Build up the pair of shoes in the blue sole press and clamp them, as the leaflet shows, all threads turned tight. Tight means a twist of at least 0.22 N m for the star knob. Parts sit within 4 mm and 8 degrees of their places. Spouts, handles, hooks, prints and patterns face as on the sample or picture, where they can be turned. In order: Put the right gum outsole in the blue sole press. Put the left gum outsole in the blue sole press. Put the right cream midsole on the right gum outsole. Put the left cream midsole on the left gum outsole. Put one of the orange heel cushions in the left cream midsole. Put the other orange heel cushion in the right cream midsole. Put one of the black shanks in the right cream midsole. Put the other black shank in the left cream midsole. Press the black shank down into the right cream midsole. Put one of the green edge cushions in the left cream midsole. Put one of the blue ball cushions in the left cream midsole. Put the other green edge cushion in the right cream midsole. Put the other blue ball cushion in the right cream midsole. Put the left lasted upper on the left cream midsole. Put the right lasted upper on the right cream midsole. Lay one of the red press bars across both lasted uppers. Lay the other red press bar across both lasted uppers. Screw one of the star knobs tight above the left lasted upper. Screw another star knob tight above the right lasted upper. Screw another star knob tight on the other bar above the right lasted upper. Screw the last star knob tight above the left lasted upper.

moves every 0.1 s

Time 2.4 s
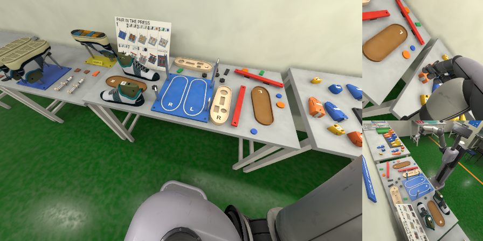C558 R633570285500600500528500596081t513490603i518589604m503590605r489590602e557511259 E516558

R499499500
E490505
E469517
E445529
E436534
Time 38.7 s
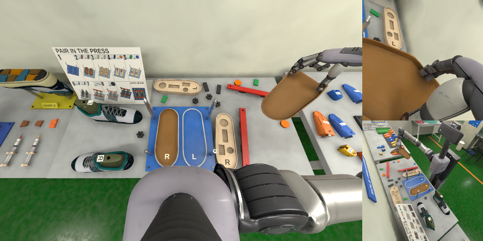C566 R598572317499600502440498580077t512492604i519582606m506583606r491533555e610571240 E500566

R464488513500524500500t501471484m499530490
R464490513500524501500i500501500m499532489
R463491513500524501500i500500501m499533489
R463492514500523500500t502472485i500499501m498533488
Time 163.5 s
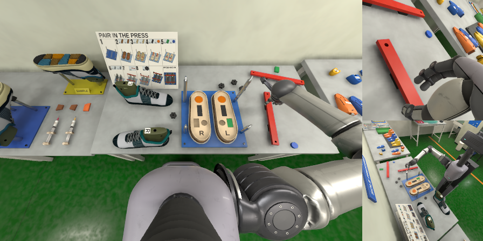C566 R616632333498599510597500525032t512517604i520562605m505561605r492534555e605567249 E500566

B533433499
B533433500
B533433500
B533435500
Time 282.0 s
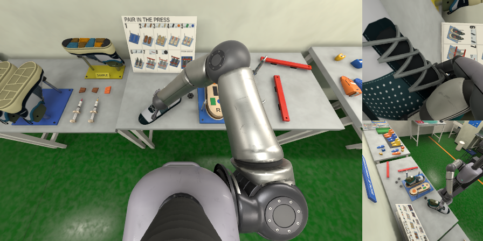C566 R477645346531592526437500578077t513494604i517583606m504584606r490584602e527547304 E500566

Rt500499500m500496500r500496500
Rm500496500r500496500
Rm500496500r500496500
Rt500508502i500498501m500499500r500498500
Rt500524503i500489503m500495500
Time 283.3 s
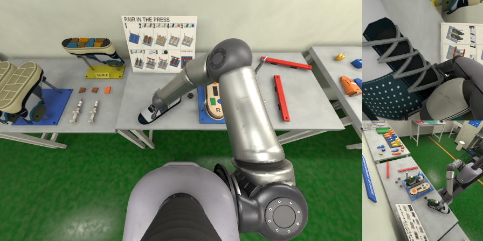C566 R477642345531592525437500577069t514498605i518579607m504578605r490578602e528545304 E500566

hold
Rt500539495m500490500r500494500
R500498499i500486500m500491499r500491500
hold
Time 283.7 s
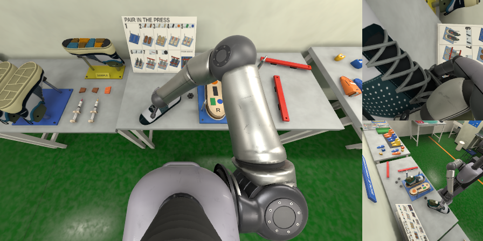C566 R477641345531592526437500577061t514502606i517576608m504576605r490577602e528544304 E500566

hold
R501498499t500528498i500490501m500494500r500495500
Rt500510500i500497500m500498500r500499500
R501499500499500501500t500499500i500501500m500501500r500501500
R502499500498500503500t500498500i500502500m500502500r500502500
Rm500503500r500503500
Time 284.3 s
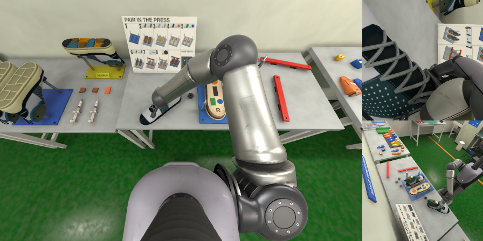C566 R477640346530592525437500577065t514499606i518577608m504576605r490578602e529544304 E500566

R501500500
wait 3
Rt499500499i500506498m499496500r500496500
Ri500505498m499495500r500495500
Rt499501499i500504498r500495500
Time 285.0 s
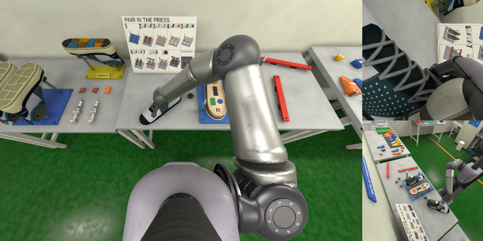C566 R477641346529593524437500577066t513499605i517579607m503576605r490578602e530544304 E500566

Ri500503498m500501500r499500500
Rt500498500i500503498m500501500r500501500
Ri500504498
Rt500507501i500505499m500498500r500499500
Rt501524500i500496501m500493500r500497500
Rt502538496i500486502m500489499r500495500
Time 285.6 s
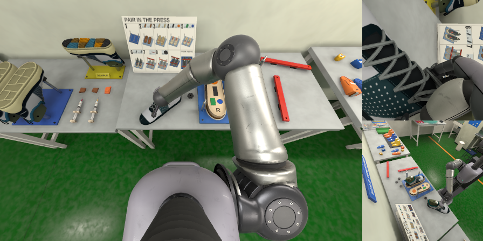C566 R477641346529593524437500577065t513501605i517580607m503576605r489578602e530544304 E500566

Rt502540493i500482501m500488498r500493500
Rm500486498r500492500
hold
hold
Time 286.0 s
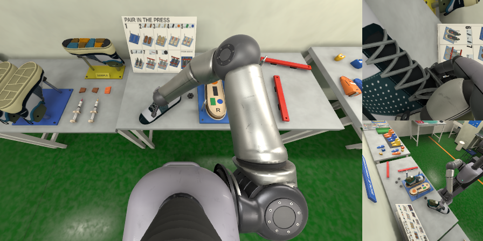C566 R477640346529593524436500577060t513504605i517577607m503577605r489579602e530544304 E500566

Rm501485498
hold
R500499498
R500498498
R500497498
R500495498
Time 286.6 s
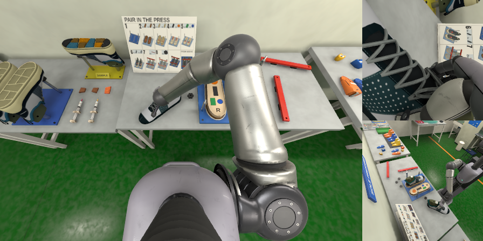C566 R477640346529593523437500577060t514505605i517577607m503577605r489579602e530544304 E500566

R500494499
R500492499
R499490499t499535493r501491500
R499489499
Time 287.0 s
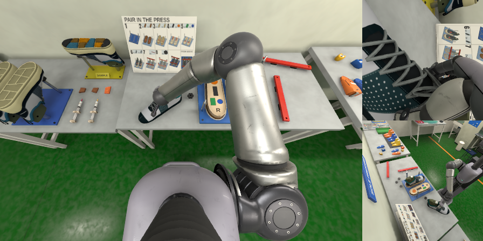C566 R477639346529593523437500577058t516506605i517576607m504576605r489577602e530543303 E500566

Rt497536491i500483500m500482497r501492500
hold
hold
R499494498
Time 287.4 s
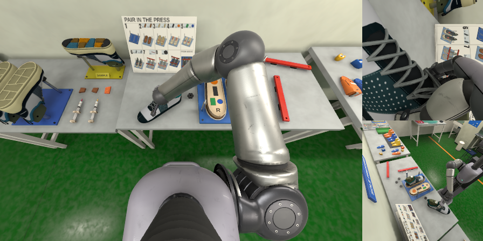C566 R477638346529593524437500577057t515506605i517575607m504576606r490576602e530542303 E500566

hold
hold
R499498498501500499500
R498500497502500498500
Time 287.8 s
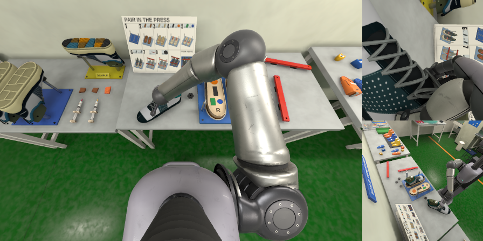C566 R477637346529593524437500577057t515506605i517575607m504575605r490576602e530542303 E500566

R498501496503500498500
R497501496503500498500
R498500497502500498500t497536492r501492500
hold
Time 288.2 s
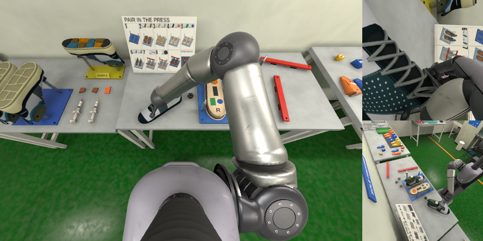C566 R477638345531591527437499577056t514506605i517575607m504575605r490575602e528542303 E500566

R499498498
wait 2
R500500499t497519498i500492500m500492499r500496500
Rt501500500i500501500m500500501r500500501
Rt500499500i500502500m500502500r500502500
